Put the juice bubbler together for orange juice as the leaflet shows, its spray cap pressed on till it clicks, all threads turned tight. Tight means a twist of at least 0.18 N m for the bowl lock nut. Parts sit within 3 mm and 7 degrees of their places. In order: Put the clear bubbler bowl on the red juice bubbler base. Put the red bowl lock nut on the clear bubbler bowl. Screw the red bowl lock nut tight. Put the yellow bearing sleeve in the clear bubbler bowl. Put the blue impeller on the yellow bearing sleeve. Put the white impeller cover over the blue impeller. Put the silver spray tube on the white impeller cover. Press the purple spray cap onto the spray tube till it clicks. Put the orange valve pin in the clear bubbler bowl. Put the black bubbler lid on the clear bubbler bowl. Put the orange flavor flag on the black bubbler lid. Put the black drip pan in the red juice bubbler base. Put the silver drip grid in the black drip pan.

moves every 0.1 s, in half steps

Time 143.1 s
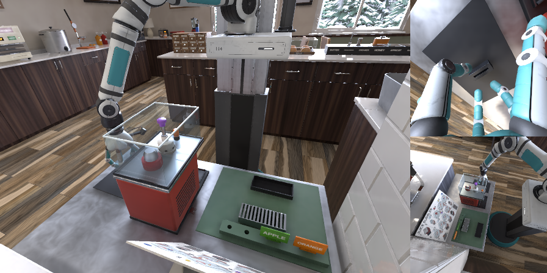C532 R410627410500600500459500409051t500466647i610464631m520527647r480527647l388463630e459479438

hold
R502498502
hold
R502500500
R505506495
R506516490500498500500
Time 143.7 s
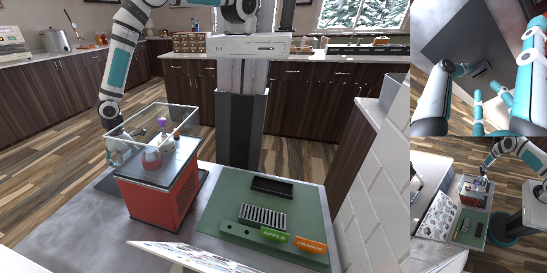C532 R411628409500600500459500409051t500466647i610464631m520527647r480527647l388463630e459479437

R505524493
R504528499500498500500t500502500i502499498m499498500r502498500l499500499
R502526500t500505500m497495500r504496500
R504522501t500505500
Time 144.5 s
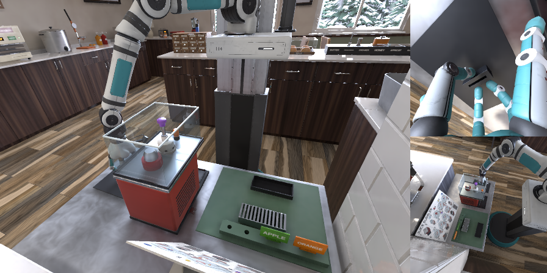C532 R411635408500600500460500408034t500475645i610464632m515520646r485520645l391464632e459487436

Rt500499502i504499496m499499502r500499502
Rt500505501m496495501r503495501
Rt500509500m494492500r506492500
Rt500511500m496495499r504495499
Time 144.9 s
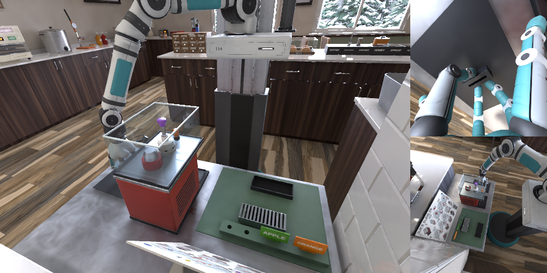C532 R411635408500600500460500408024t500480647i610464632m511516647r488516647l390464632e459487436

Rt500505500m496494499r504495499
Rt500504498i503499497m497495498r503496498
Rt500512492i501500499m493488493r507489493l500500499
Rt500520486i498501502m489483487r511484488l503501503
Rt500522485i495502504m488482486r512483487l505502505
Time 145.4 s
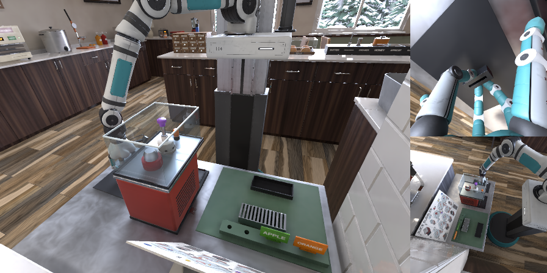C532 R411635408500600500460500408019t500482646i608465634m509514647r490514646l392465634e459487436

Rt500522486i494502505r511483489l505502504
Ri495502504m490482488r510483489l505502504
Ri494502504l504501502
Ri497501502r509483489
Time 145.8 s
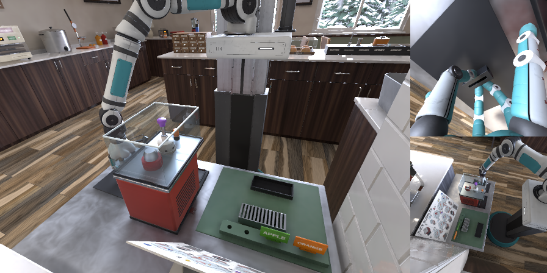C532 R411635408500600500460500408018t500482646i601467639m508514646r491514646l400468640e459487436

Ri497501502
R502494502i496501502l498499499
R502476502
R500452502
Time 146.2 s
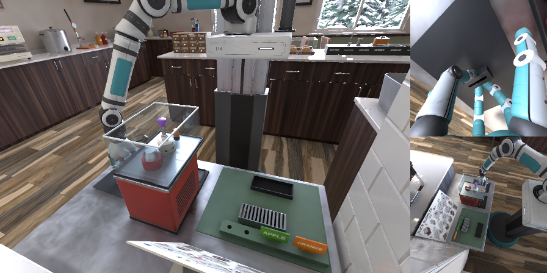C532 R411634408500600500460500408018t500482646i596469642m508514646r491514646l402468641e459485436

R500424502i496501502m491481488
R502402502
R502390500t500522486i496501502r508483489
R502388500i496501502
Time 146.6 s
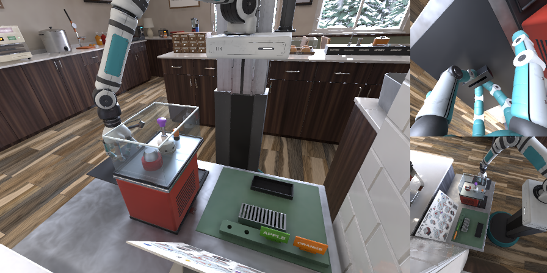C532 R411615408500600500460499408018t500482646i593470644m509514646r491514646l400467640e461468438

R502388502
R500388502
R502388500
R504388499
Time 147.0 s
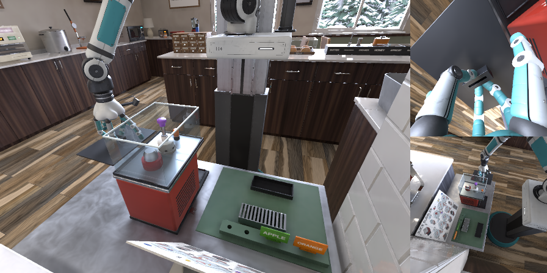C532 R411591408500600500460500408018t500482646i590471645m509514646r491514646l400467640e468450441

R513390493m492481488r507482489
R522394487
R531396483502498498500
R536398480
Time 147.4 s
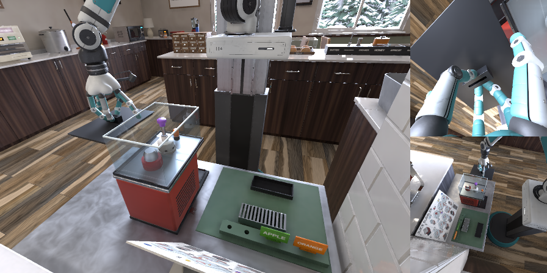C532 R415568405500600500461500408018t500482646i590471645m509514646r491514646l400467640e477435444

R540398477
R543402474500500498500
R556420467
R572444457501498496500
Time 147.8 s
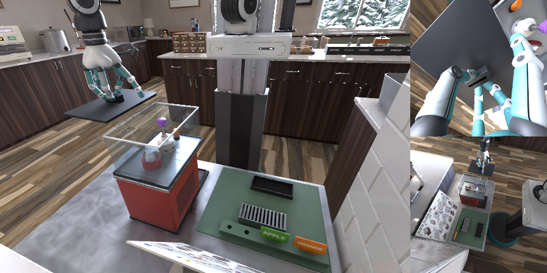C532 R425549399501600500461500408018t500482646i590471645m509514646r491514646l400467640e489423447

R585470448m493480488r506482490
R590486443501498496500
R594494444501498496500
R592496444499498496500
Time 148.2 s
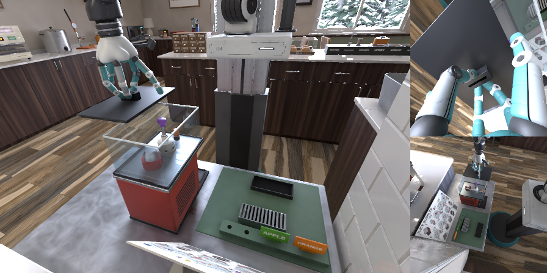C532 R444545387504600501463503407018t500482646i590471645m509514646r491514646l400467640e498420443

R591496447499498496500
R583500451501498496500
R560512466
R533522482500498498500
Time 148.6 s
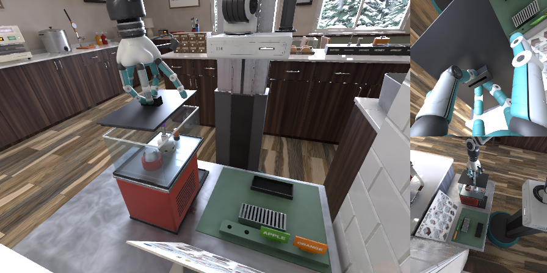C532 R461546376505600502464504407018t500482646i590471645m509514646r491514646l400467640e504419439

R513516495
hold
hold
hold
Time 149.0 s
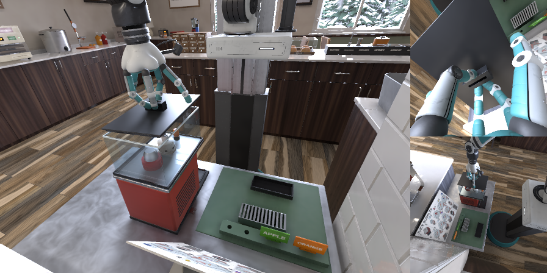C532 R462548375506600502465504407018t500482646i590471645m509514646r491514646l400467640e504420438

hold
Rm494480488r505481489
R498498502
hold
R498498502
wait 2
R501506504
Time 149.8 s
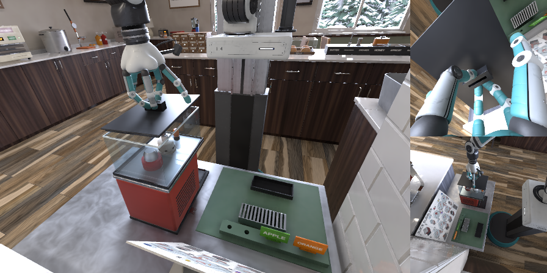C532 R462548375506600502465504407018t500482646i590471645m509513646r490513646l400467640e504420438

R501514504502500500500
R500516502
R498514500t500523485m495480488r505482490
R496510501500500502500
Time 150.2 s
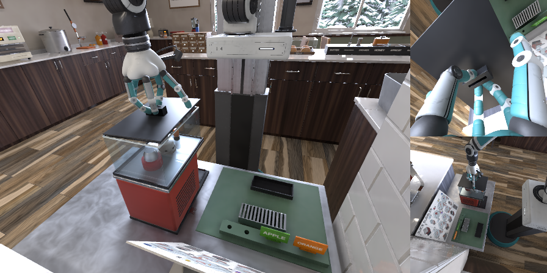C532 R462552375506600503465505407018t500482646i590471645m509513646r490513646l400467640e503422436

R494504501
R494502499498500502500
R494502499499500504500
R496502501499500504500
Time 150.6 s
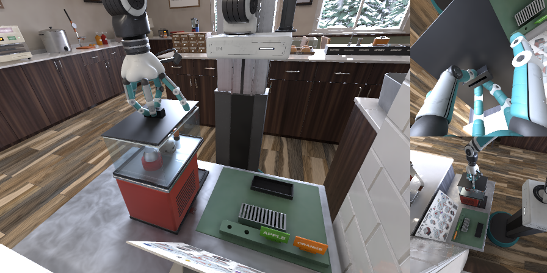C532 R461553374504600503464504407018t500481646i590471645m509513646r491513646l400467640e502423435

R500500500
R500500502498500502500m495480489r504482491
R500502502499500504500
R500502502499500504500
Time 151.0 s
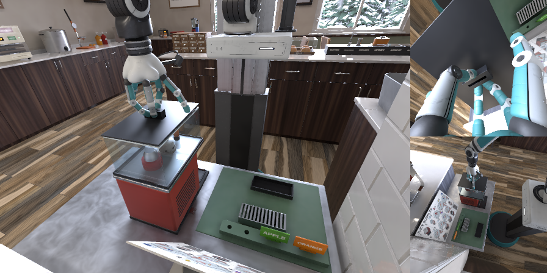C532 R461554374501600502464502407018t500481646i590471645m509513646r491513646l400467640e503422435

R500502502499500504500
R500502502
R500504502
R500502502
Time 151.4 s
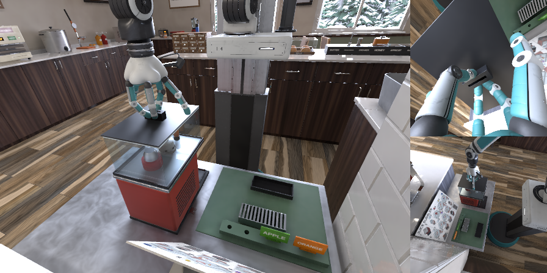C532 R461555374500600502464501407018t500481646i590471645m509512646r491512646l400467640e503422435

R502496502
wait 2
Rm496481489r503482490
hold
R498498502t500520488i499501500m494482490r504484491
Rt500513493m501491496r498493497l502501501
Rt500485506i498501501m516516507r484516507l507502504
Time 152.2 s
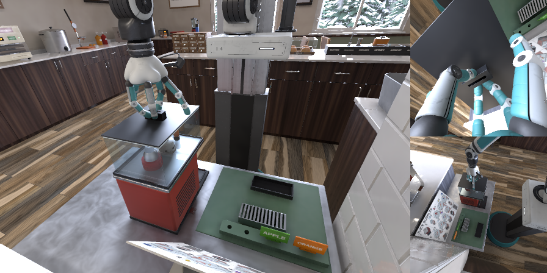C532 R461555374500600502464501407019t500480647i589471645m510513646r490513646l402468641e503422435

R500498502t500454507i497501501m534544506r468542507l510504505
Rt500434500m536551502r462554501l511504505
Rm524538497r474540496
Rt500474493m516525492r484525492
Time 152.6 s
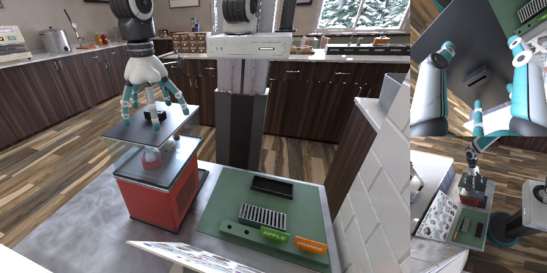C532 R461555374500600502464501407144t500416649i586472646m546562651r452564650l413472646e503422435

Rt500490497m509513495
Rt500497499
Rt500498500m502503499
R500494502t500505500i498501500m499500499r501499500l502501500
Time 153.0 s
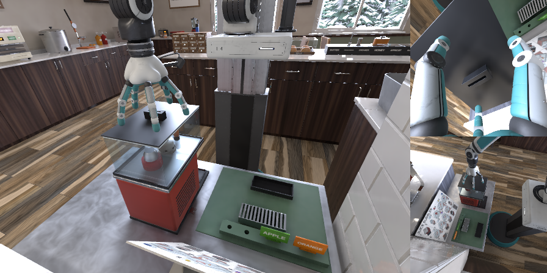C532 R461555374500600502464502407158t500411647i586472646m553572647r447572646l414472647e503422435

R502478502t500510500i494502500m497496500r504496500l505502500
R508460498t500511499i492503500m495494500r505493500l508502500
R523458491t500509499i490503500m494492500r506492500l509503500
R533466484t500506500i490503500m494492500r506492500l510503500
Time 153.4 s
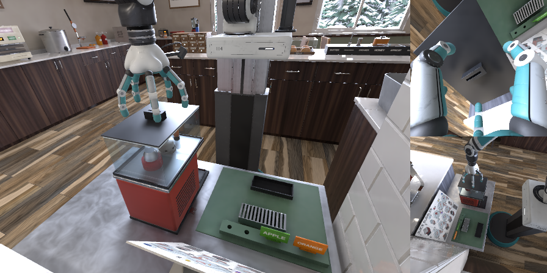C532 R464548372500600501464501407140t500424647i575476647m546564647r454563647l424476647e506420437

R528480488t500505500i490503500m494492500r506492500l510503500
R517492492t500504500i490503500m494492500r506491500l510503500
R519498492t500505500i490503500m494491500r507491500l510503500
R528498488t500506500i489503500m494491500r507491500l510503500
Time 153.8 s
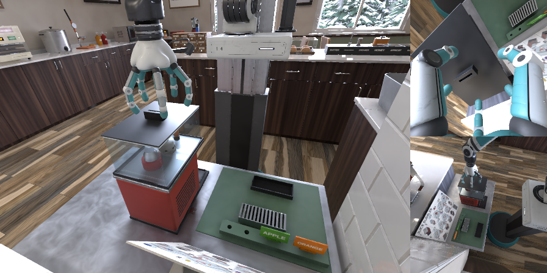C532 R469546370500600502464502407118t500430647i563480647m539554647r462553647l437479647e509419437

R545498480498500500500t500507500i489503500m494491500r507491500l510503500
R555498473t500508500i489504500m494491500r507491500l510503500
R545498480t500508500i489504500m493491500r507491500l511504500
R526500490t500508500i489504500m493491500r507491500l511504500
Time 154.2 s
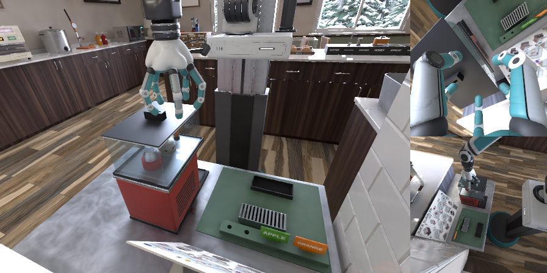C532 R479546364499600501464501407094t500440647i549484647m531543647r470542647l449483647e513418435

R515500495t500508500i489503500m493491500r507490500l511504500
R517500492t500509500i489503500m493491500r507490500l511503500
R537502483t500510500i489504500m493491500r507490500l511503500
R561506472t500510500i490503500m493490500r503495500l511504500
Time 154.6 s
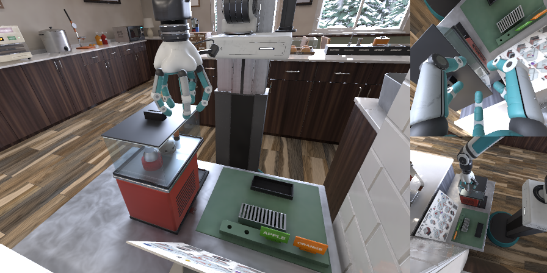C532 R485547361499600501464501407068t500452647i536488647m523532647r478531647l462487647e515419434

R585518458t500511500i495502500m496495500r503495500l506502500
R598534451t500511500i497501500m497496500r502497500l505502500
R598554451498500498500
R591570457t500505498i490503497m494492496r506492497l510503496
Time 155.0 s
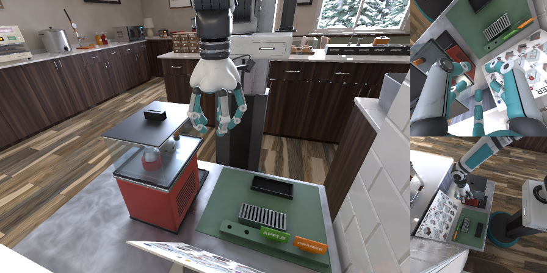C532 R506556350499600501464500407053t500464647i532490647m519527647r480527647l468490647e521424425

R585580460t500501500i499500500m500499500r501499500l501500500
R581586461t500501500i499500500m500499500r501499500l501500500
R578590462t500509497i491503496m494492496r506492496l509503496
R576590464t500503500i502499500m501502500r498502500l498499500
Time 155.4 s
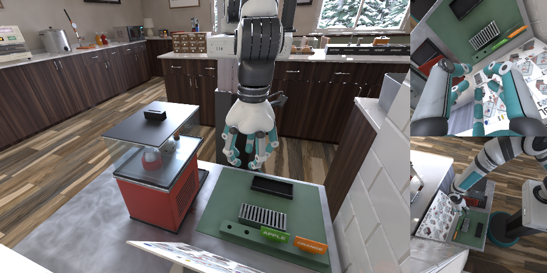C532 R523575341500600501464501407039t500469645i525492644m515521644r485521644l475492644e528436412

R576588464498502498500t500500501i504499501r497504501
R578588464
R581586461
R581584461
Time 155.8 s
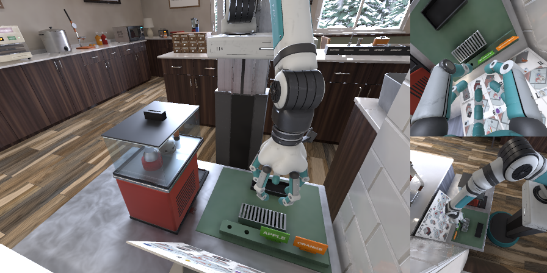C532 R541595332500600501463500407049t500467646i531490646m519526646r481526646l469490646e537453401

R581584461
R582584463
R580578464
R573570467
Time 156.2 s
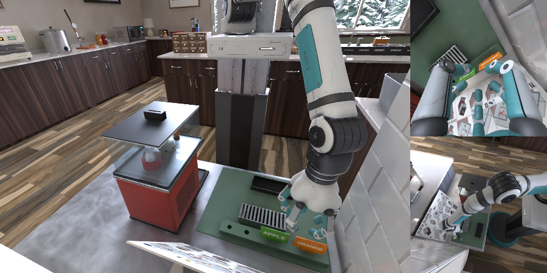C532 R558613323500600501463500407049t500467647i531490646m519526646r481527646l469490646e547474395

R554554476
R533534484
R515514493
R504502499
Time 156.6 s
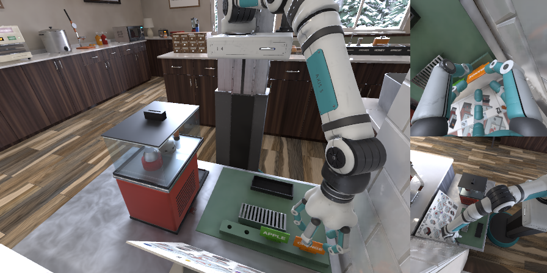C532 R565620320500600500463500407049t500467647i531490646m519526646r481527646l469490646e551487394

hold
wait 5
R497496503
hold
hold
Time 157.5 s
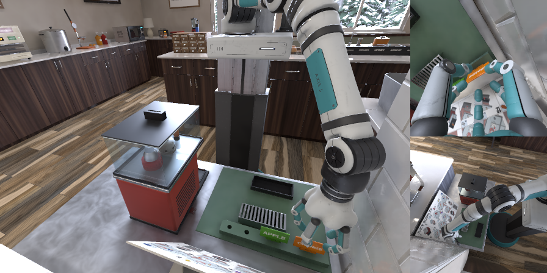C532 R565620320500600500463500407049t500467647i531490646m519526646r481527646l469490646e551487394

hold
R495506503t500501500
R489518505500498500500t500504498i495502498m497496498r503495498l505502498
R489526505t500501500i500500501m500499500r500499500l500500501
R495528503t500501500i499500500m499499500r501499500l501501500
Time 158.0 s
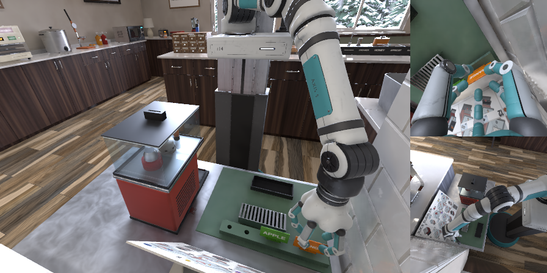C532 R563623320500600500464500407044t500470646i529491646m518524645r482524645l471490646e550490394

R498526502t500505499i494502498m496495498r504495498l506502498
R498522502t500501501i498501501m499499501r501499501l502501501
R498512502t500503501i496501501m498497501r502497501l504501501
Rt500503501
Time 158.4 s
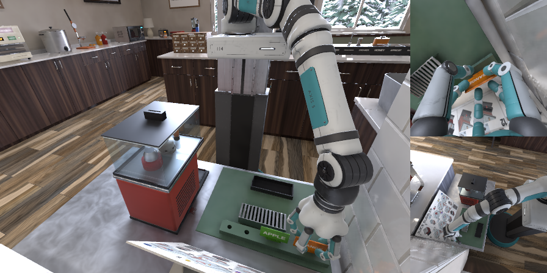C532 R563628320500600500464500407040t500471647i526492646m516523646r483523646l474491647e550495394

Rt500505500i495501500m498497500r503497500l505501500
Rt500505500i495502500m497496500r503496500l505502500
Rt500505500i495502500r503496500l505502500
Rt500505500i495502500m498496500r503496500l505502500
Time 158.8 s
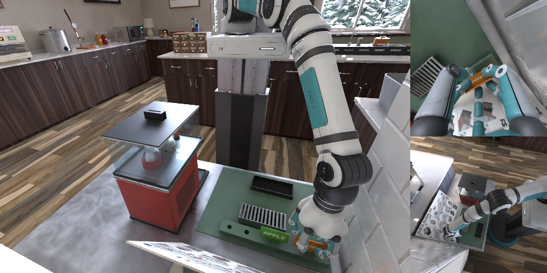C532 R563628320500600500464500407030t500478647i521493647m513519646r486519647l479493647e550495394

Rt500505500i495502500m497496500r503496500l505502500
Rt500505500i495502500m497496500r503496500l505502500
Rt500505500i495502500m497496500r503496500l505502500
Rt500505500i494502500m497496500r503496500l506502500
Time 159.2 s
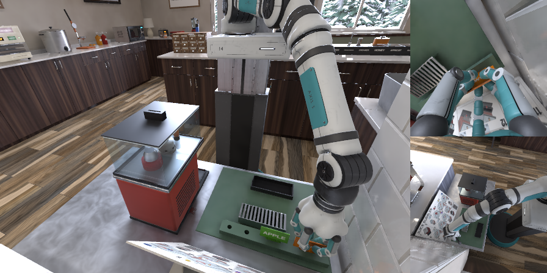C532 R563628320500600500464500407018t500484647i515495647m511515647r490514647l484495647e550495394

Rt500505500i494502500m497496500r503495500l506502500
Rt500505499i494502499m500500499r500499499l506502499
Rt500505500i493503499m500500499r500500499l507503499
Rt500505500i492503501l508503501
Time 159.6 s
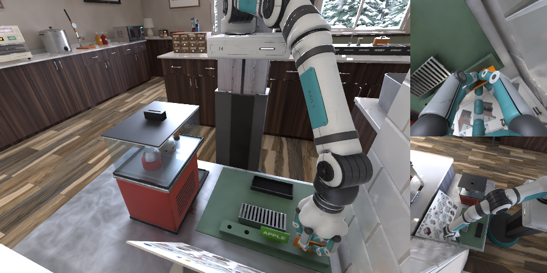C532 R563628320500600500464500407014t500489647i511496648m510514647r491514647l489496648e550495394

Rt500506500i492503501l508503501
Rt500504497i491503497m498497498r502496498l509503497
Rt500505496i491503492m497494497r503494497l509503492
Rt500505496i492502492l508502492
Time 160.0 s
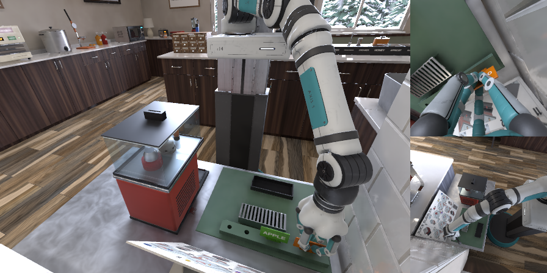C532 R563628320500600500464500407014t500490648i509498650m509514647r491514647l491498650e550495394

Rr503494497
Rm498495498
Ri493502496l507502496
Rl507503496
Rt500504498i493503496
hold
R498494502t500503498l506503496
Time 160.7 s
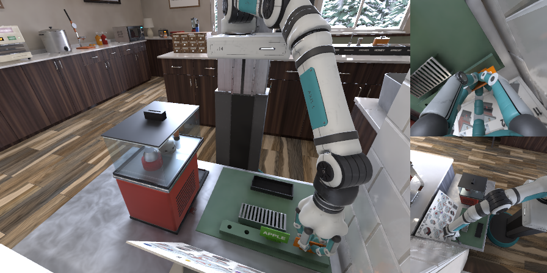C532 R563628320500600500464500407012t500490647i509498648m509514647r491514647l491498648e550495394

R498476502i494503496
R497454503
R489426507t500503498
R477406515
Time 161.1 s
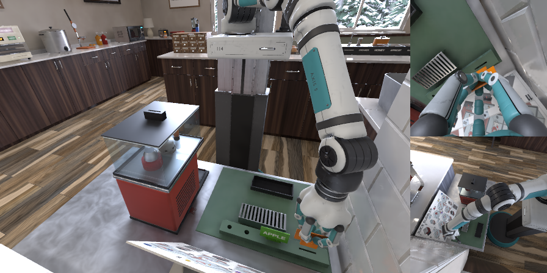C532 R562617321500600500464500407012t500490646i509498648m509514647r491514647l491498648e550486394

R453400527500500502500
R431408540501500504500t500503498
R418414545501500504500
R414418548501500504500i495504496l505504496
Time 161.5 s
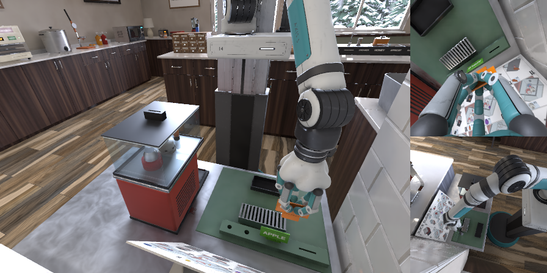C532 R547598329498600499464499407012t500490646i509498648m509514647r491514647l491498648e543462398

R413422548501500504500
R413422550501500506500
R413422550l505504497
R413420548501500504500t500502498i495504497
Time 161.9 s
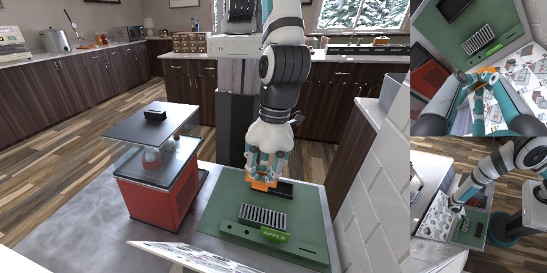C532 R528581340495600499464498407012t500490646i510498647m509514647r492514647l490498647e534443406

R412420546501500504500
R414420548501500506500l504504497
R414420548
R414418548501500504500
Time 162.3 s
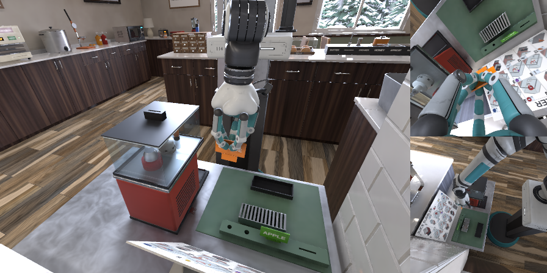C532 R510564350493600499464497407013t500490645i509498647m509514647r492514647l490498647e526429418

R414418548499500504500i496504497
R416418548501500506500
R414420548501500506500
R413424548
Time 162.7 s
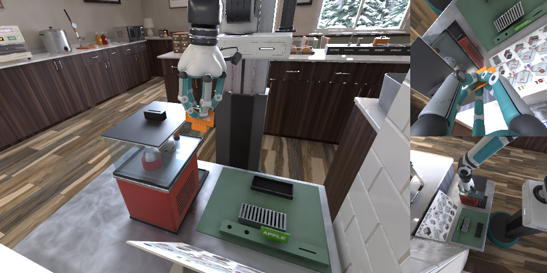C532 R492547360489599499465495407013t500490645i510498647m509514647r492514647l490498647e521418432

R407434552501500504500
R402448555501500506500t500502499
R401466553
R407482552499500504500
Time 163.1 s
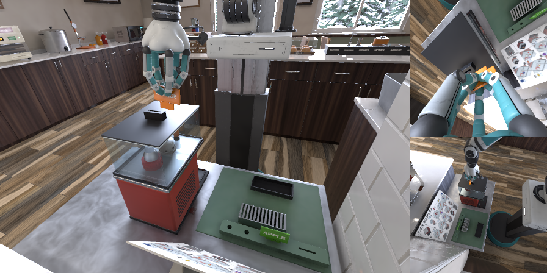C532 R471537371487599499465494407013t500490645i510498647m509514647r492514647l490498647e517413443

R429494541
R453498529501500504500
R478498513
hold
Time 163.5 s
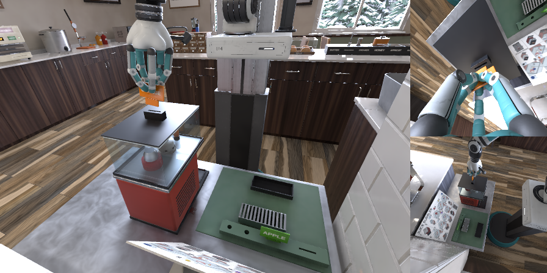C532 R463537376485599499465494406013t500490645i510498647m509514647r492514647l490498647e514412446

R500498502
Rl503505497
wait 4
R500500502
hold
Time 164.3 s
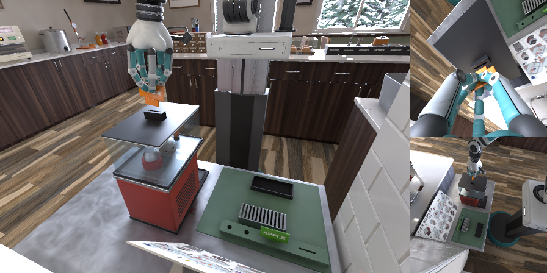C532 R463537376485599499465494406013t500490645i510498647m509514647r492514647l490498647e514412446

hold
Ri497505498
hold
Rt500501499
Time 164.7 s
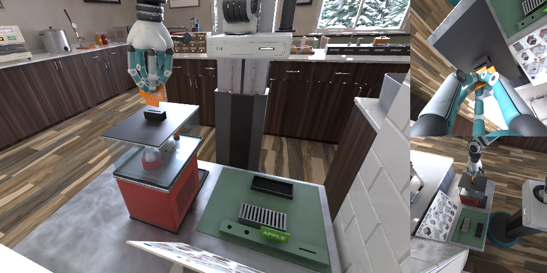C532 R463537376485599499465494406013t500490645i510498648m509514647r492514647l490498647e514412446

Ri497505497
hold
hold
R499504504498500498500
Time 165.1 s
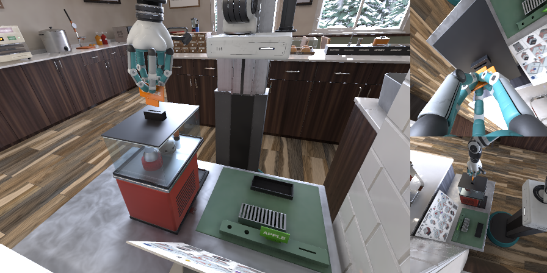C532 R463537376485599499465494406013t500489645i510498647m509514647r492514647l490498647e514412446

R497508507496500499500
R497510507
R499508504498498500500
R501510504
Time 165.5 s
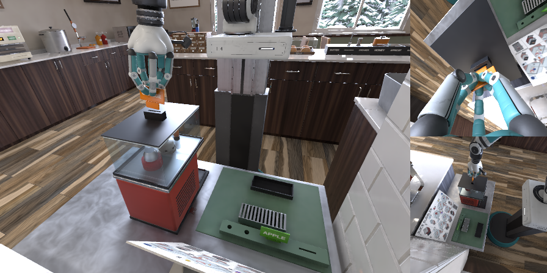C532 R463540377485599497466492406013t500489645i510498647m509514647r492514647l490498647e513413446

R501510504
R500508502
R502506500500500498500
R504504499502502498500
